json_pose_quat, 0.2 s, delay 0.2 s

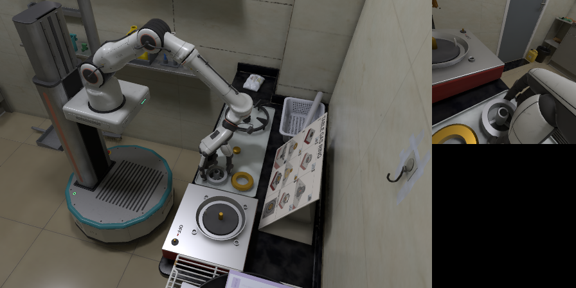R 664 -167 25, 22 -26 -94, -77 -63 0, 52, tips 21 17 176, 22 119 178, 9 61 95, -14 58 85, -30 58 77. Camera 913 -974 1060, -21 67 -71, 94 33 3
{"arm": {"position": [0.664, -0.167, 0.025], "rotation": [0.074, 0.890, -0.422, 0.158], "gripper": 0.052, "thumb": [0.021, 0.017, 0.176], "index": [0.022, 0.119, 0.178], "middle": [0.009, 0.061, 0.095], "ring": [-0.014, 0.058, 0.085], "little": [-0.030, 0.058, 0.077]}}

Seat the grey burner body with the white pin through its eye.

{"arm": {"position": [0.664, -0.168, 0.066], "rotation": [0.075, 0.891, -0.420, 0.158], "gripper": 0.037, "thumb": [0.023, 0.041, 0.173], "index": [0.023, 0.095, 0.176], "middle": [0.009, 0.063, 0.090], "ring": [-0.014, 0.060, 0.080], "little": [-0.030, 0.059, 0.073]}}
